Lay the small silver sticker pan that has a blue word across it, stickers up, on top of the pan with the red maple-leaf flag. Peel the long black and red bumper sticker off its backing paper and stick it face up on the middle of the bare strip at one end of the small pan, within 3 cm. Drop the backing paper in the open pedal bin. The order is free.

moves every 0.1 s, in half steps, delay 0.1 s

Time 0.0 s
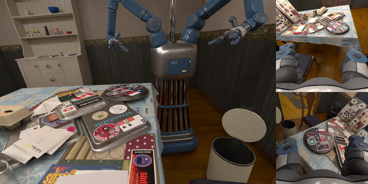C522 R461512505541535416423464447115t500428616i515570617m485570617e466421538 L608508434411538476479512597115t500572616i515429617m485429617e661429497

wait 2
R501502497502498499500
R505504492504494495500
R507506489507490491500
R509508483512486488500
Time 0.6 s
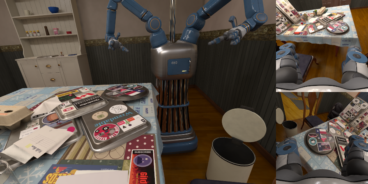C522 R462513504545536418424467444115t500428616i515570617m485570617e465422538 L608508434411538476479512597115t500572616i515429617m485429617e661429496

R511510479516484488500
R511510475519482489500e500504484
R513512471522478487500e497506483
R511516468528478488500e497508476
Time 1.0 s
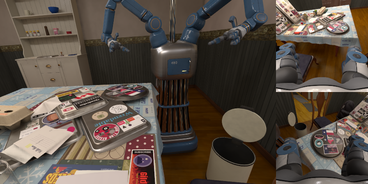C522 R464515499558541430430483431115t500428616i515570617m485570617e465423534 L608508434411538476479512597115t500572616i515429617m485429617e661429496

R508518463532476490500e500510469
R508518458534476494500e501510467
R504520453537478499500e502508464
R500520446539480507500e504508460
